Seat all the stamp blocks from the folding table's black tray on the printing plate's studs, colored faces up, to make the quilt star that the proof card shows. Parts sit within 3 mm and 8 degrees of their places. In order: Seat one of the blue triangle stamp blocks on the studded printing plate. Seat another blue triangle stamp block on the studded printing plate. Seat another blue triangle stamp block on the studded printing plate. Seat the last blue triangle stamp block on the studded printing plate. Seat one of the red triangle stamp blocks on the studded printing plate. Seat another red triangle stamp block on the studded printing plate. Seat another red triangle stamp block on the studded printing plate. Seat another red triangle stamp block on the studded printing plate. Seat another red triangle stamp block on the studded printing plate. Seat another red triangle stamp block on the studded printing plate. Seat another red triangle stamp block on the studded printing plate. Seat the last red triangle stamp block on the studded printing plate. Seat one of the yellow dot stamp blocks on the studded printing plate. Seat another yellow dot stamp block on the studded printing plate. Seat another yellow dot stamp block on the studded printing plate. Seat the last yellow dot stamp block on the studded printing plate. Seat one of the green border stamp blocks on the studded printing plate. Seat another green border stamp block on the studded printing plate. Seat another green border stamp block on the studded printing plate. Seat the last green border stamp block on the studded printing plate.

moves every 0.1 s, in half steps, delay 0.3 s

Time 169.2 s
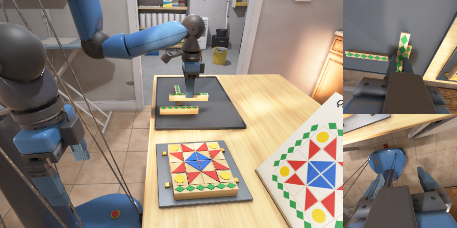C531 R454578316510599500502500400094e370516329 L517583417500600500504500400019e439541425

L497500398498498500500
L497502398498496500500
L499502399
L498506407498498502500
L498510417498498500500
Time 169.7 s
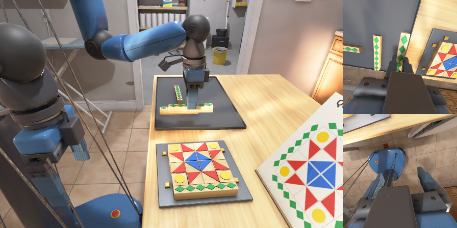C531 R454578316510599500502500400094e370516329 L516582392501600501506501400019e443540422

L500514433498496500500
L499516451
L500514470
L500510484
L499506492500498500500
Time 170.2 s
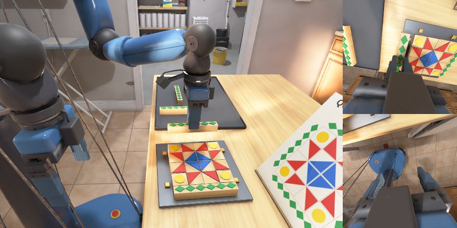C531 R454578316510599500502500400094e370516329 L516585369500600500509500400019e450538413

L498502498
hold
hold
L500510502
L500520502
L500524498
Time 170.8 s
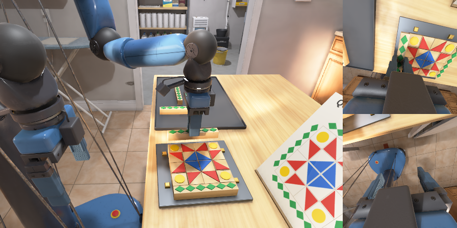C531 R454578316510599500502500400094e370516329 L516587366500600500510500400019e451538412

L499520496
L501514496
L500510498
L500506500
L500504500500502500510
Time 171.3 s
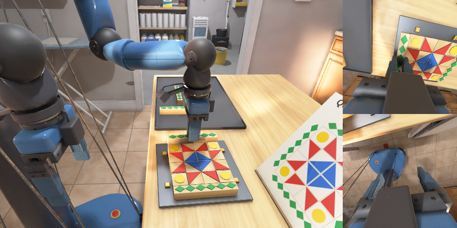C531 R454578316510599500502500400094e370516329 L516592366500600500510500400019e450538412

L500502500500502500508
hold
hold
hold
hold
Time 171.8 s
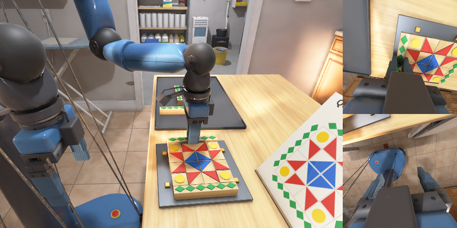C531 R454578316510599500502500400094e370516329 L516593366500600500509500400019e450538412

hold
hold
L500488502
L499474504
L498466514
L494462529500500500503
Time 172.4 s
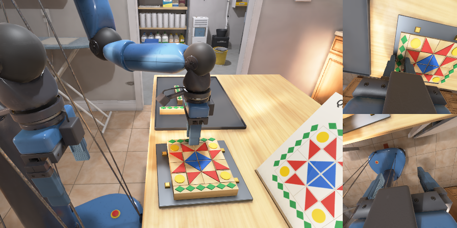C531 R454578316510599500502500400094e370516329 L516593366500600500509500400027e450538412

L490468553
L489480575500502500500
L487490589
L484496595500502500500
L483502599
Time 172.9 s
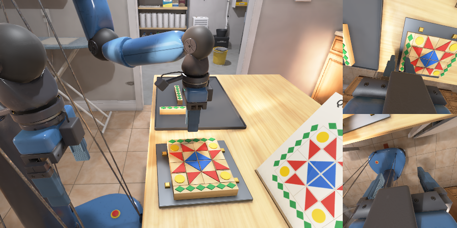C531 R454578316510599500502500400094e370516329 L514585375500600500509500400027e446539417

L486504597502502500500
L487508589502502500500
L486512579502502500500
L491516563
L493518547502502500500
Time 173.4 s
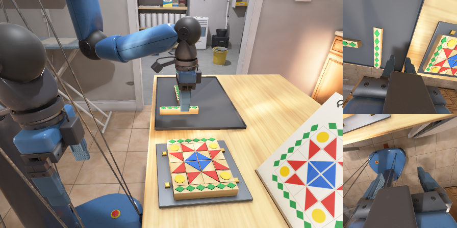C531 R454578316510599500502500400094e370516329 L510584401500600499506499400030e434541425

L496516530
L498512516
L499506506
hold
hold
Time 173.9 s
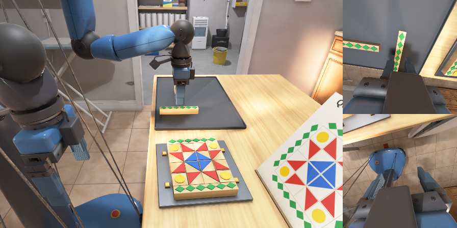C531 R454578316510599500502500400094e370516329 L508588415500600500505500400030e429541426

L500510500500502500500
L500522502
L500528502
L500528500
L500518500
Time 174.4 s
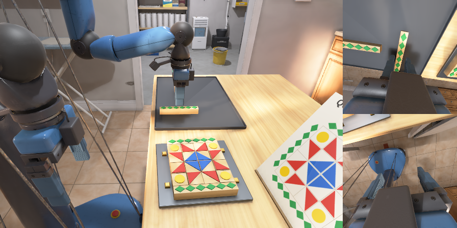C531 R454578316510599500502500400094e370516329 L508591415500600500504500400030e429541427

L500508500
L500504500
hold
hold
L500498500500500500478
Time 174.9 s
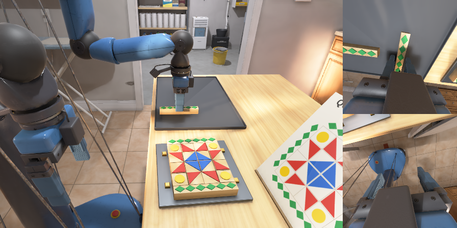C531 R454578316510599500502500400094e370516329 L508596415500600500504500400030e429541427

hold
hold
hold
hold
hold
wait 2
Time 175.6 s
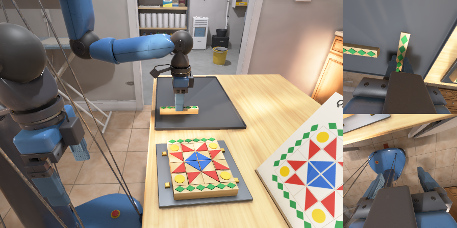C531 R454578316510599500502500400094e370516329 L508596415500600500504500400019e429541427

L500492500
L500482500
L500472500
L500464498500502500500
L498458488500510500500
L496456475500520500500
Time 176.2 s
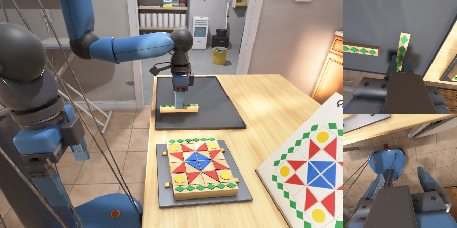C531 R454578316510599500502500400094e370516329 L508592415500600500504500400019e429541427

L492464456500528500500
L490478442500534500500
L489488436500536500500
L488494433498534502500
L490498434498534502500
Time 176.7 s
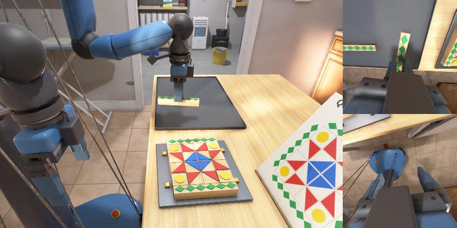C531 R454578316510599500502500400094e370516329 L506582406501600501483501401019e431541426

L490500434500536500500
L490500434500536500500
L490500434498534500500
L490498434498534500500
L488500433500534500500
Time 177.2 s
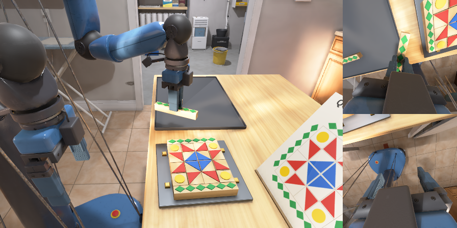C531 R454578316510599500502500400094e370516329 L503582388500600501451501413019e434541424

L488500433500534500500
L490498434498536502500
L490498434498536502500
L488500433500534500500
L488502433500534500500
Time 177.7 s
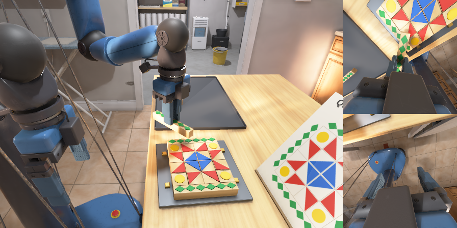C531 R454578316510599500502500400094e370516329 L500582369500600500425500434019e440540418

L490504434498536500500
L491508440498534500500
L491512448500534500500
L494512459500536500500
L494512469498534500500
